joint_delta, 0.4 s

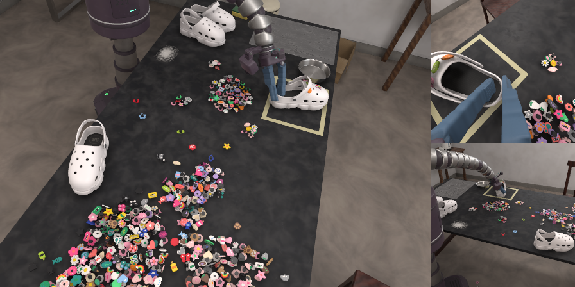R joints -27 35 -6 2 -37 14 -128, 780 410 805, 59 3 -81, 13 -99 6, 21. Torso joints 309. Camera 1534 -354 1733, -53 35 -77, 46 88 9

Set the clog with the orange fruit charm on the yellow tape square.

R498495502508494495512503
